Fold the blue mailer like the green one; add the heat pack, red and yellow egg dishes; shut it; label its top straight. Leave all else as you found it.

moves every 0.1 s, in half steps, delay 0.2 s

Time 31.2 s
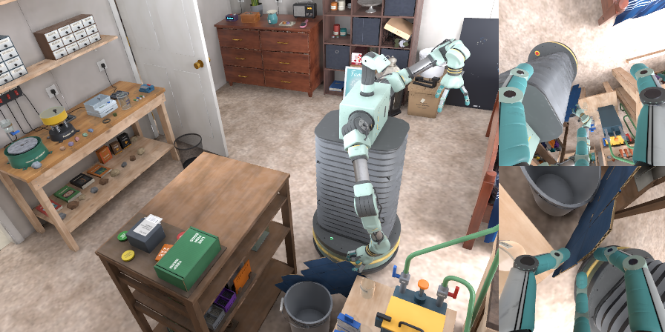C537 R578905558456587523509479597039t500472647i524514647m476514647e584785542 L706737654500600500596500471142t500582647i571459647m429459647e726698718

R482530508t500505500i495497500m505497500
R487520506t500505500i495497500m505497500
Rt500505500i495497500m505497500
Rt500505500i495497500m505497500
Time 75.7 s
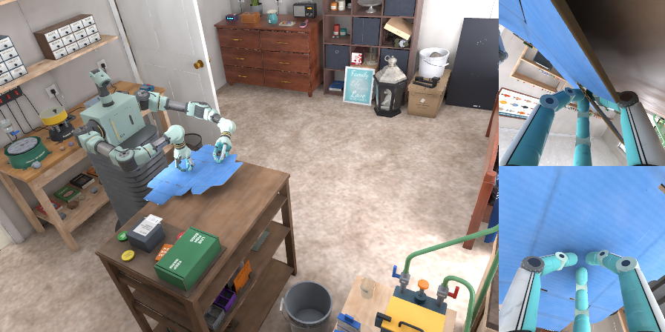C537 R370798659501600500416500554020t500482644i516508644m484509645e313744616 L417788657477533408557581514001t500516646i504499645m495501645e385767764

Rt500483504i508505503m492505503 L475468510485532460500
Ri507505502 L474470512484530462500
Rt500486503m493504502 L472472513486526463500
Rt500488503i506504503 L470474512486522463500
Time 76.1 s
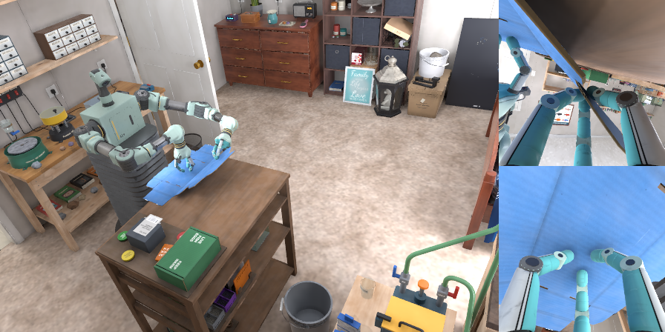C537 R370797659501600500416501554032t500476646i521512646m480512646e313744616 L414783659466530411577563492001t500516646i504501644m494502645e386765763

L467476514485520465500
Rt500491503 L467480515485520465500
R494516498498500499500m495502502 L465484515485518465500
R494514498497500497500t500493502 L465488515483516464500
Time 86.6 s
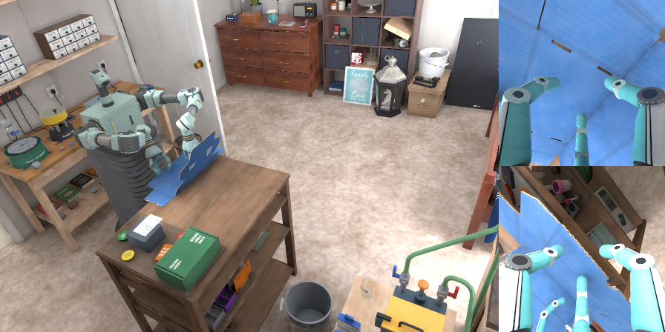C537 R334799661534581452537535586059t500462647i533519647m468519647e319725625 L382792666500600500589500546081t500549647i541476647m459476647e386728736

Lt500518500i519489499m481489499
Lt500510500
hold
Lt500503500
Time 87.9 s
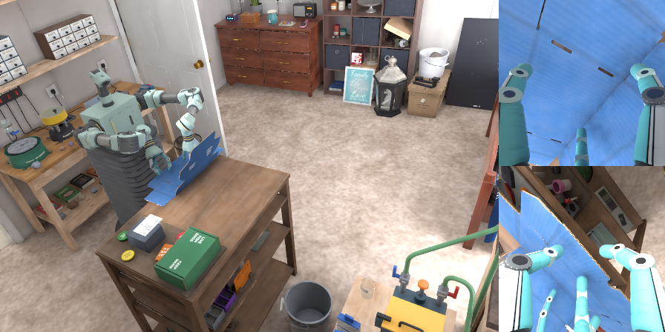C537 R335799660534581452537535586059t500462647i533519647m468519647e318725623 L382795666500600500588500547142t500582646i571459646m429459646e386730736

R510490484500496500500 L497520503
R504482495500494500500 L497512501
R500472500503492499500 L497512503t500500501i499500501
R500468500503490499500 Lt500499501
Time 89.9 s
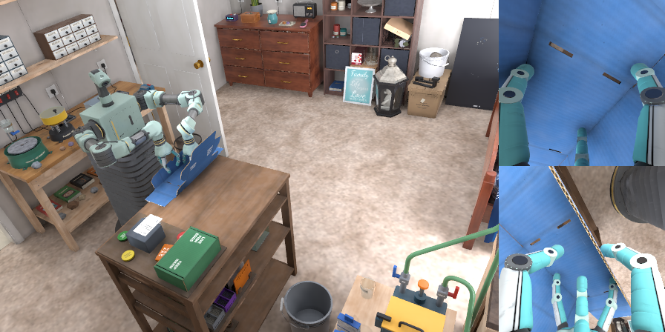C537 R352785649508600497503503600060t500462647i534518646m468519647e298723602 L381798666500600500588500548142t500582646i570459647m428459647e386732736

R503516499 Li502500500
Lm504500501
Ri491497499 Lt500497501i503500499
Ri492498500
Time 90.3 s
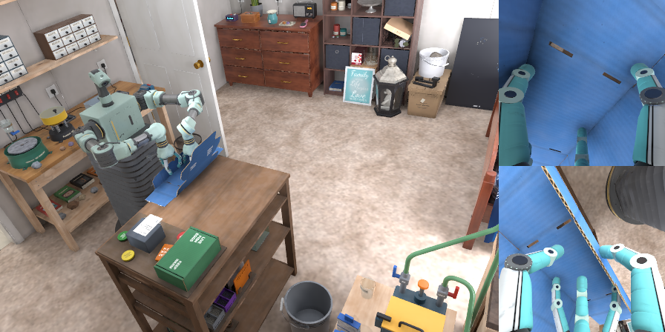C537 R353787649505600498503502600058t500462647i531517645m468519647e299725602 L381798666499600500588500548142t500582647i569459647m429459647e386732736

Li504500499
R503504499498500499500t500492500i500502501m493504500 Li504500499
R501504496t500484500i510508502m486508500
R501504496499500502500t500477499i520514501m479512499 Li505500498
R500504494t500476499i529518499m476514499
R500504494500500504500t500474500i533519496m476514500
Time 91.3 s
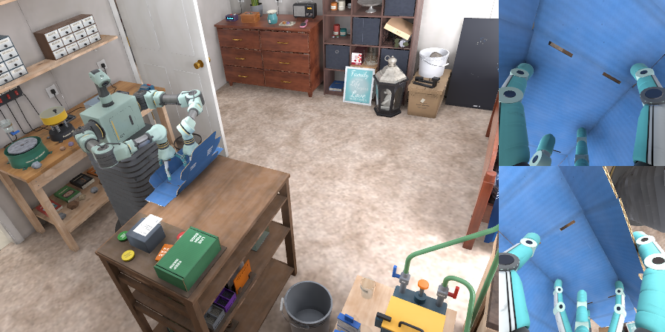C537 R354788647503600498502501600142t500421647i578547643m433539647e299725602 L381798666500600500588500548142t500582646i571459646m429459647e386732736

R500500494t500498500i489492507
R500500496501500503500i487491507
R502502494i486491507
R504502495500498500500i486490507
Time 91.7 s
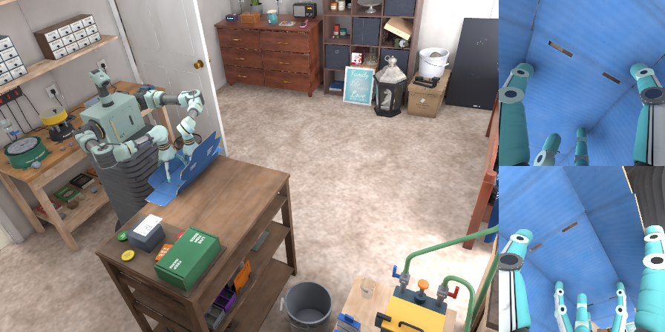C537 R354788646501600500501500600142t500417646i582548641m429541647e298726602 L381798666500600500588500548142t500582646i571459647m429459646e386732736

R505504493i485489507
R505504493i484488507
R505504493i484488507
Ri487490506 Li504500498
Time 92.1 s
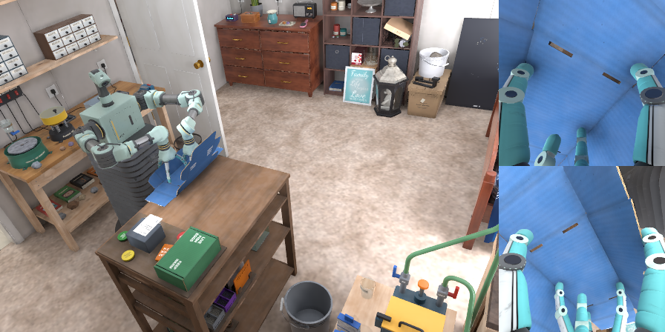C537 R354788645500600501501499600142t500418647i575544644m429541647e298726602 L381798666500600500588500548142t500582646i571459647m429459646e386732736

R504504495i489491505 Lt500497502m503502502
R506504496
R507506494
Lt500497501
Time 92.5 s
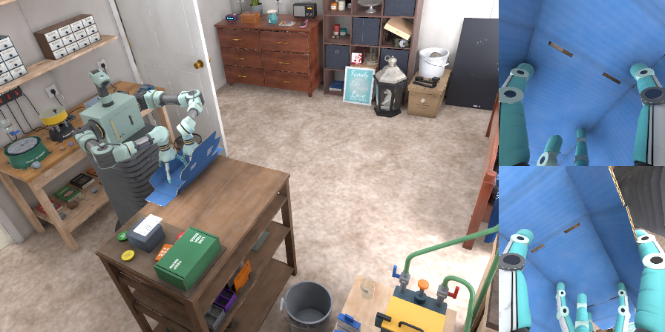C537 R354788644499600501501499600142t500418647i570541646m429541647e298726602 L381798666500600500588500548142t500582647i571459646m429459646e386732736

R505506493i490492505
R505508493
Ri490492505 Li504499499
R505508493
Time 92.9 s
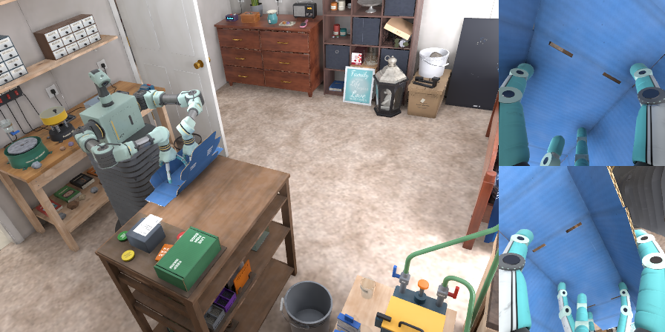C537 R355789644499600501501499600142t500418647i571541646m429541647e298726602 L381798666500600500588500548142t500582647i571459646m429459647e386732736

hold
R505510493
R503510497 Lt500497500i505499498
R503516499i494495503
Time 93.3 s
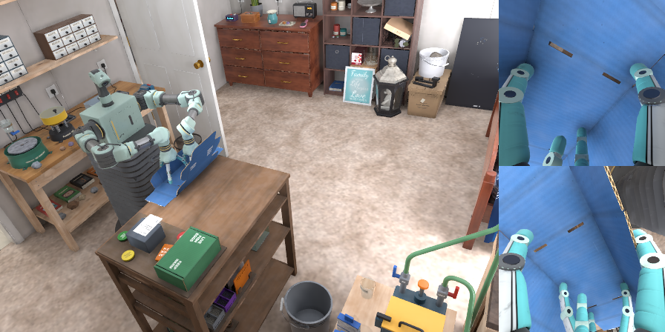C537 R355789643499600501501499600142t500418647i568539648m429541647e298726602 L381798666500600500588500548142t500582647i570459647m429459647e386732736

R501522503i496497502
R500528504498500499500i497499502
R502530507i498500501 Lm503502501
R502532507i498500501 Lt500498501
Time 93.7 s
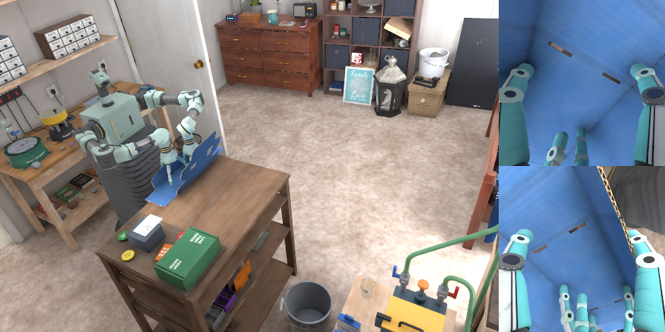C537 R356791643500600501501499600142t500418647i566536649m429541647e299727602 L381798666500600500588500548142t500582646i571459647m429459647e386732736

R500532504i498501500
R499532502i498501500 Lt500498502i506499498
R500526500i498501500
R502522501i498500501
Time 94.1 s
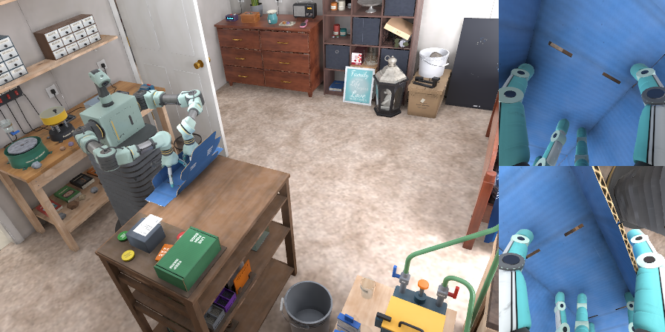C537 R355797644499600501501499600142t500418647i569539648m429541647e300731602 L381798666500600500588500548142t500582646i570459647m429459647e386732736

Ri498500501
Ri498500501 Li507498497
Rt500501500
hold
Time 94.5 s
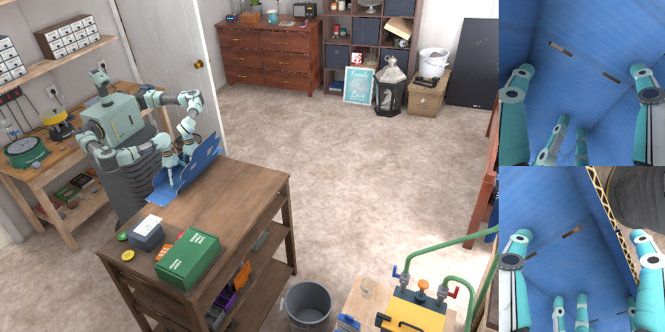C537 R356798644500600500501500600142t500417646i571541647m429541646e300732602 L381798666500600500588500548142t500582647i570460647m429459647e386732736

R501514498 Lt500497500
R501508498 Li508498496
R503500499t500502501 Lt500498500i508497496
R508496496
R510496495i498498501
R510502495
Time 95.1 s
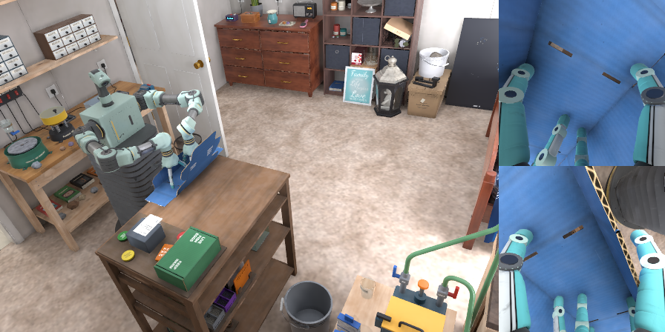C537 R356798644500600500501500600142t500418647i570542647m429542646e300731602 L381798666500600500588500548142t500582646i570459647m429459647e386732736

R508510496 Lt500498501m502502501
R505514498t500499500 Li508497496
R503516499 Li509497496
R503516499
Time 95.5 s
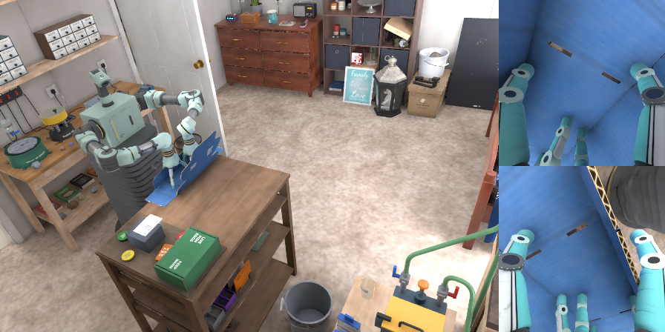C537 R357798643500600500501500600142t500419647i571541647m429541646e300732602 L382798666500600500587500548142t500582646i570460647m430459647e386732736

hold
Rt500499499
Li510496495
Lm501502501
Rm499499501 L498502506t500491501i496503499m508505500
L504480506t500487500i491505499m510506500
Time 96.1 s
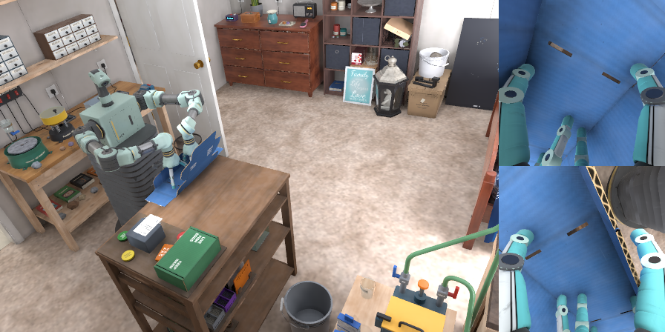C537 R357798643500600500501500600142t500418646i571541646m429542646e300732603 L382798666500600500587500548142t500582646i570460647m429459647e386732736

L515452518496488500500i491506499m511506500
L526426539490462505500t500491500i490506500m510506500
Ri497500502m499498500 L533414561488438510500t500494500i489506500m510506500
L536412577486424514500t500495500i489506500m510506500
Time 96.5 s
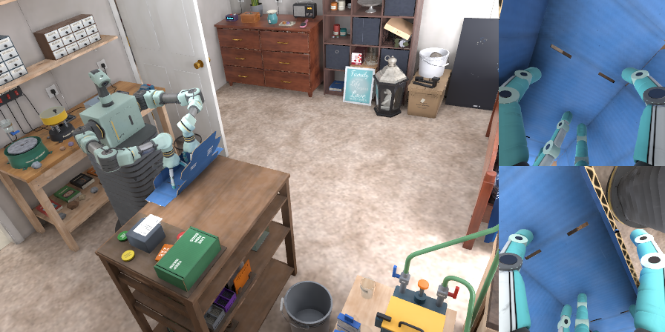C537 R357798643501600500501500600142t500418646i571541647m429542647e300732602 L384791669499600498583502556121t500568647i559466646m441466647e387729741

Rm499498499 L522428591489432513500t500495500i491505500m509505500
Rt500500501i498499501 L501454607492452510500t500494500i496503500m504502500
L479486614497474508500t500493500i497502500m503502500
L470510610t500499500
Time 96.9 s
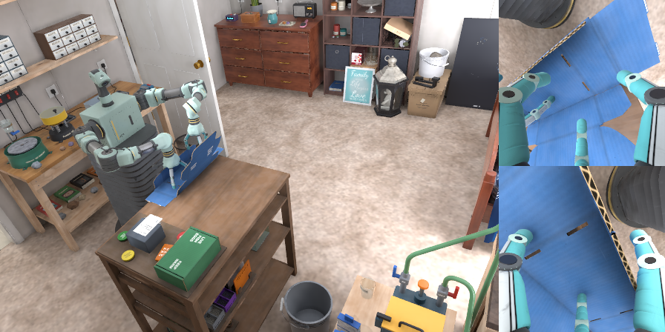C537 R358798643501600500501500600142t500417646i570541648m429541647e300732602 L388777686494599488551513585100t500562647i548472646m451472647e390726762

Ri499500500 L473540584t500493500i485508499m515509499
L483570545t500499500i499500500m501501500
L504576508502500501500t500496500i497502500m503502500
Rt500501500 L526554482502498501500i507496500m494496500
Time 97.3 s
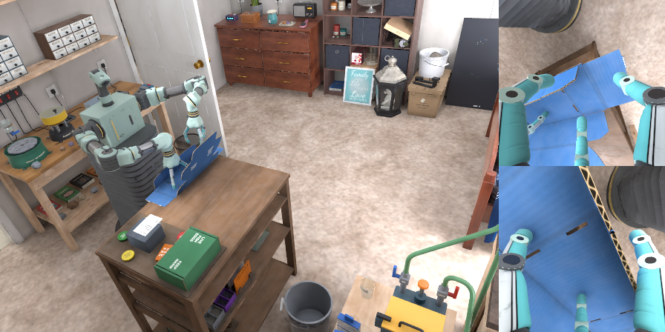C537 R358798643501600499501501600142t500417647i570541647m429540646e300732602 L383784703493599488547514587083t500555647i540476646m459477646e389731779

R499514497t500502501i500500499m500500501 L544524467503494499500
L548506456505490498500i504498500
L541498447505486498500m498499500
L528496436505484498500
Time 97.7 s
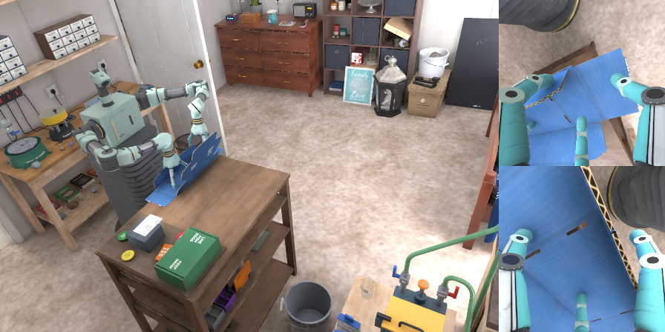C537 R358798643501600499501501600142t500417647i570541647m429541647e300732602 L389791699493599489545513588091t500554647i547473646m454474647e390735777

Rm501500500 L510494431506486496500
Ri500500501 L490494428508490496500
Rt500503501m502502500 L472494430508492495500
Rm503503500 L455494437508496495500i500494501
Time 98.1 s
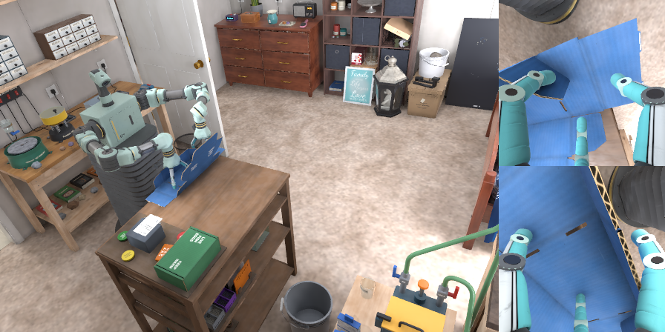C537 R358798643502600499501501600142t500416647i571541646m427539647e300732602 L394791688495600493537509592091t500554647i548479646m453473647e390734764

Rt500505501i498499501 L445496448509496493500i499489501
Rt500506501m504504500 L444496467508498495500i500492500
Rt500506502i497498502m504504501 L455496483506498496500i500494500
Rt500507502m505504501 Li501496499
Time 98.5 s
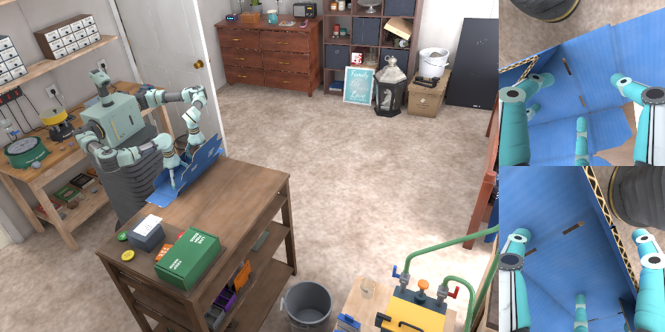C537 R358798642502600499501501600142t500416645i572542646m427539646e300732602 L385790677499600499535501593092t500554647i546472647m453473647e389732748

Rm505504501
Li504498499
Rt500507503
Ri497498501m504503501 Li506499499
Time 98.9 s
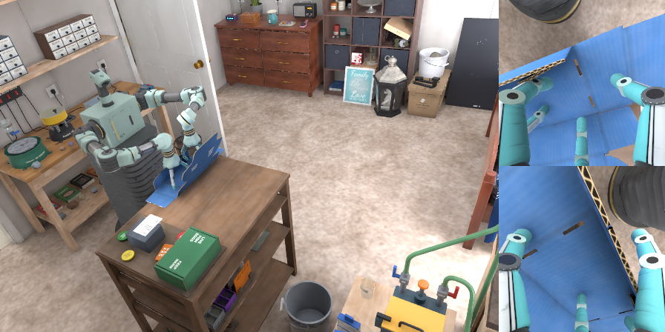C537 R358798642502600499501501600142t500416645i572541647m428541646e300732602 L382790676500600500535500594091t500554647i543469647m453473647e388731746

Rt500508503
Rt500508503 Li506499499
Rm504502501 Li507500500
Li507501500
Ri498500501m504502502 Li507501500
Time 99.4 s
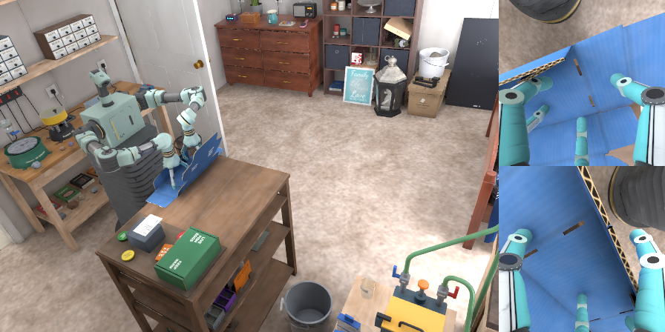C537 R358798642502600499501501600142t500417646i570540647m429542646e300732602 L382790676500600500535500594092t500554647i544469646m453473647e388731746

Rt500508504 Li507502500
Rt500509504 L509498505i507503499
Ri498499501m504501501 L531498515497502503500i507503499
L551500534492502505500i506503499
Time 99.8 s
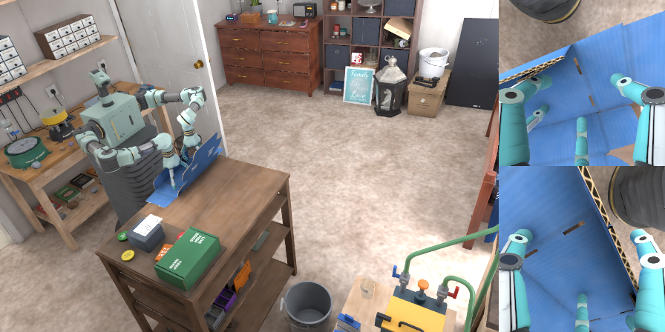C537 R358798642502600499501501600142t500417646i571541647m429542647e300732602 L382790676500600500535500594093t500554647i546470647m453473647e388731746

L560502556489502507500
Rt500508502 L554502569489502507500i500501500
Rm504500500 L538500570492502504500i497500501
L519500552495502502500i495499501
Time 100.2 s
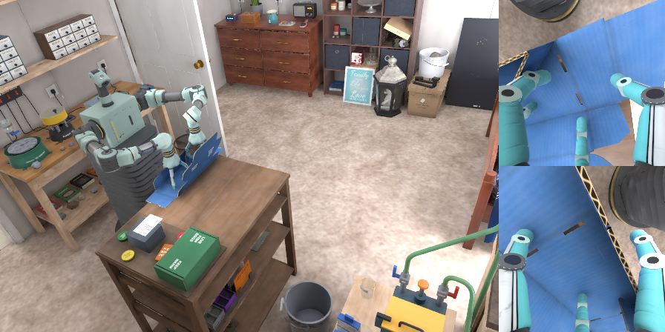C537 R358798642502600499501501600142t500418647i570541647m429542647e300732602 L391791683497600495535505593095t500554647i553474646m453473647e390733758

L507500526
Rm503499501 Li497499500
Rt500509503i499500500
Rm503499502
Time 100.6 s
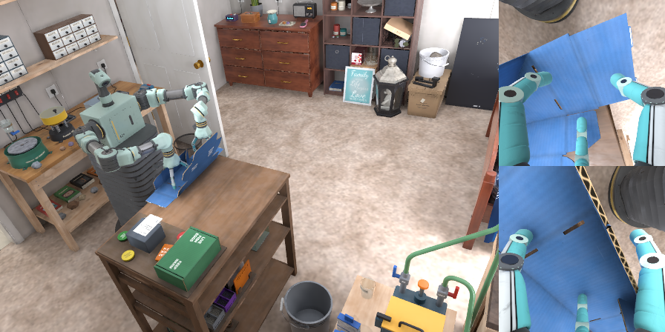C537 R358798642502600499501501600142t500417646i571541647m429542646e300732602 L395791691495600492536509593093t500554647i548473647m453473647e390734766

hold
hold
Rt500509503 L499498502
hold
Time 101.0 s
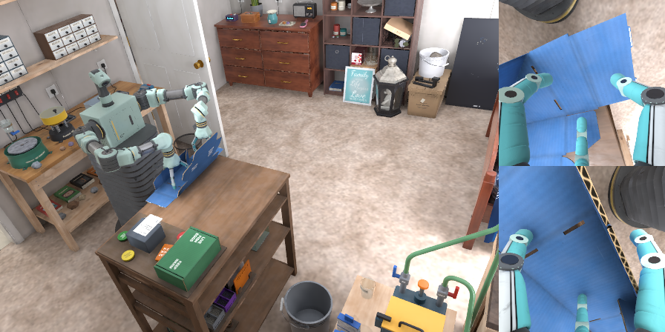C537 R358798642502600499501501600142t500418646i571541647m429542646e300732602 L395791691495600492536509593092t500554647i547473647m453473647e390734765

Rm503498502
Rt500510503
hold
Ri500500501
L504500501500504500500
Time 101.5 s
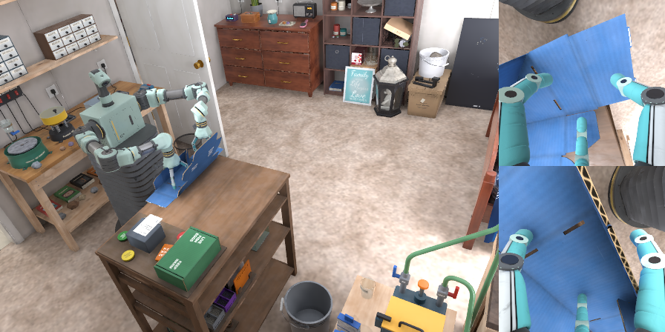C537 R358798642502600499501501600142t500418646i571541647m429542647e300732602 L395791691495600492536509593092t500554647i547473647m453473647e390734766

L523500513496520500500
L546500525489538500500
L573502540483558500500
Rm504498501 L589504541482568498500
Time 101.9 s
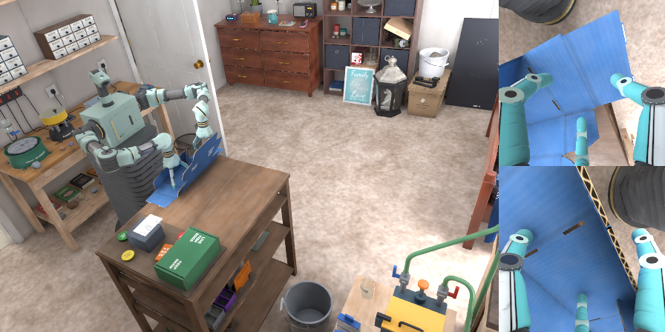C537 R358798642502600499500501600142t500418646i572542647m429541647e300732602 L399791693494599490547512588092t500554647i547473647m453473647e390734768

Ri497499500 L592506517484556496500
L581506483490534498500
L545506453496516499500
L509502446
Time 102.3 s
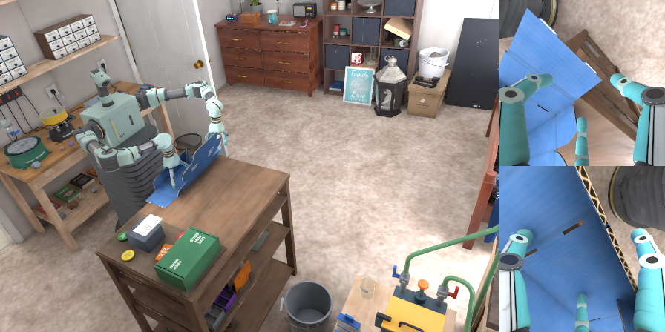C537 R358798643502600499501501600142t500418646i570540647m429541646e300732602 L416792696489598482574520565092t500554647i547473647m453473647e390735769

L474498461
Rt500509503i499500501 L454494485499502497500
L443486509501510496500
Ri499500501m504497502 L439480520503518492500
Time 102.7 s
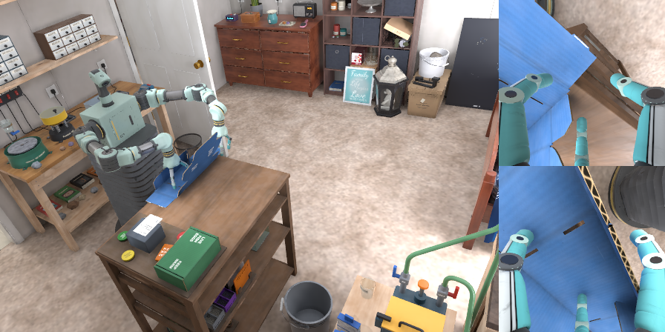C537 R358798642502600499501501600142t500419647i570541646m429542646e300732602 L414793689490598482576519562092t500554647i547473647m453473647e390735763

Rt500508503i499500501 L436474511505522493500
L434476493505524493500
L441478470507522494500m501498500
L449482454507522492500m501497500
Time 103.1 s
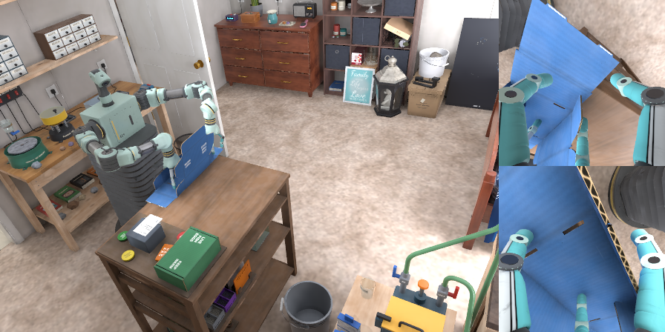C537 R358798643502600499501501600142t500418646i571541646m429541646e300732602 L404790691492599485583515554092t500554647i547473647m453475647e390733768

L463488439508520495500m500496500
Ri498499501m505499503 L479494430508518495500m498495500
L495504428509516493500m498494500
L508512433509514493500m497496500
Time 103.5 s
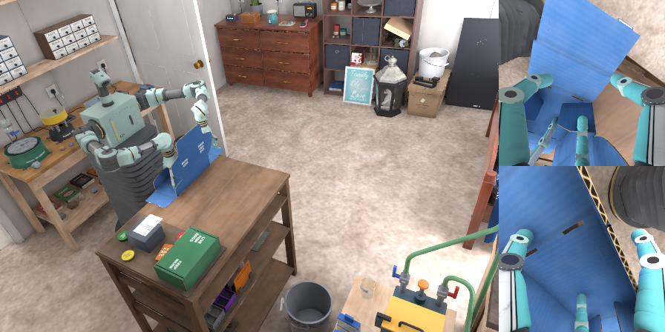C537 R358798643502600499501501600142t500418647i572541647m428541646e300732602 L396787681495599491590509542091t500554647i547473647m455474647e390728756

L513514447508510495500
Rt500508503i497499501 L513512464506508496500
Rm505499501 L508506484m497500500
L504502495
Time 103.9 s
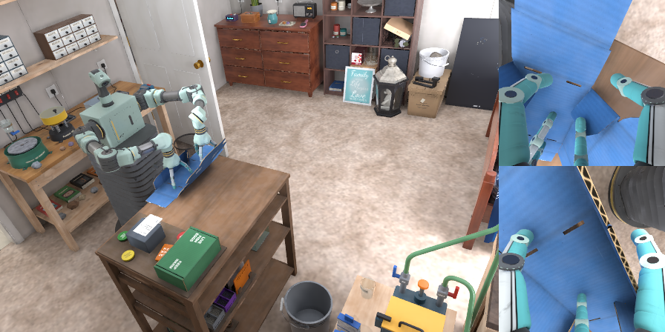C537 R358798642502600499501501600142t500418647i571541647m429541647e300732602 L398789670498600497594503535093t500554647i547473647m454471647e387727742

Rt500507503
Ri499500500 Lm498501500
hold
Rt500507502
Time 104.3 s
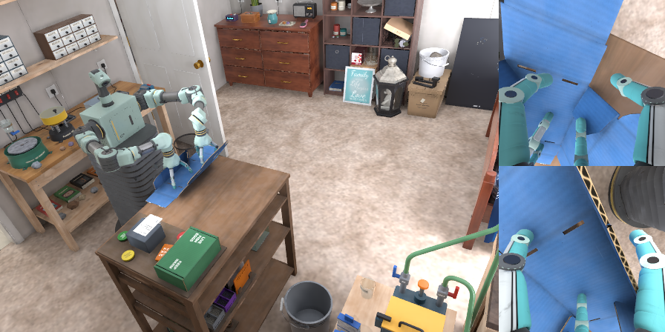C537 R358798643502600499501501600142t500418647i570541647m429541647e300732602 L398790670498600497594502534094t500554647i547473647m453471647e387727741

Rt500506502i499500500 Lm498502499
Ri500500501
Ri501500500
Lm499501500
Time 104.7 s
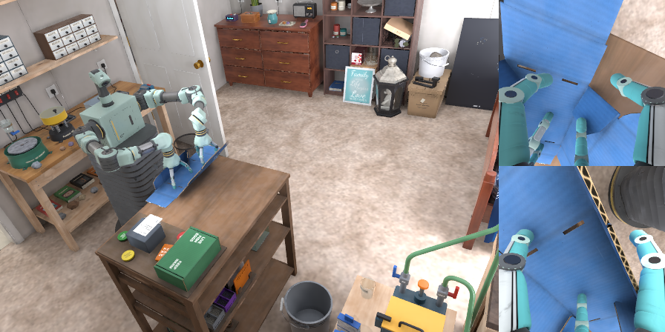C537 R358798643502600499501501600142t500418647i570541647m429541647e300732602 L398790670498600497594502534093t500554647i547473647m452472646e387727741

Rt500505502
L498496506
Ri498500501 L490488533495494502500m500501501
Rt500505502 L484482562492486505500
Rt500505501 L492484586488480509500m501501501
Rt500504501 L506490594490480509500
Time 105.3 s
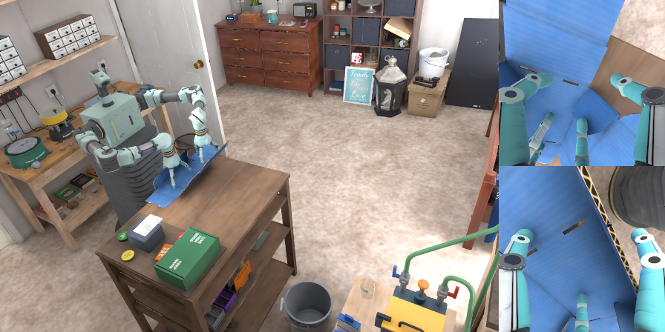C537 R358798643502600499501501600142t500418647i572541646m429541647e300732603 L397788673498600495593504536094t500554647i547473647m452473646e388727748

L523498583491484507500m501500500
L528502562493488506500
L522504534
Ri498500501
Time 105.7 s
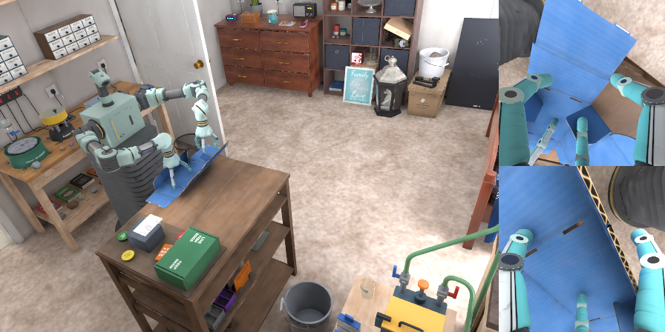C537 R358798643502600499501501600142t500417646i572541647m429541647e300732602 L399787689494599488588511547093t500554647i547473647m452474647e390730766

hold
hold
Ri497499501
Rt500505502 L492496505497498501500
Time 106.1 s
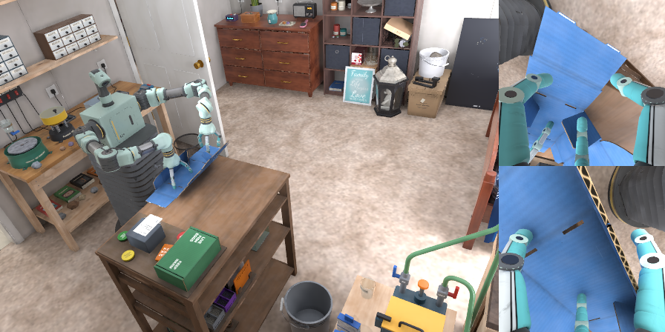C537 R358798643502600499501501600142t500417646i572541647m429541647e300732602 L401788692493599487587512548093t500554647i547473647m453473647e390730768

L470488523491494501500
Ri498500500 L443478545483490505500
Rm504500502 L418470568475486506500
Ri499500500 L408474577467482509500
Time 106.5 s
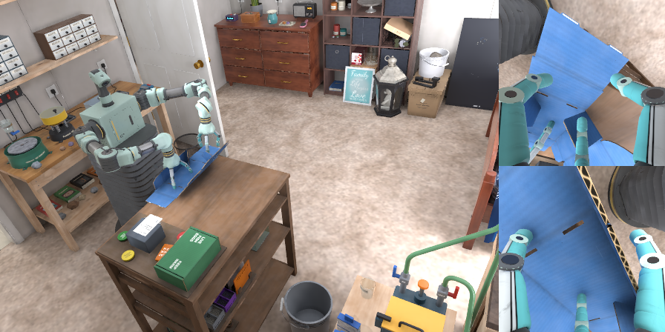C537 R358798643502600499501501600142t500417646i570541647m429541647e300732602 L398787694493598484586514550093t500554647i547473647m453473647e390731775

L419488575458480510500
L437508566453480512500
L458526557448480515500
Ri500501500 L469536550445480516500
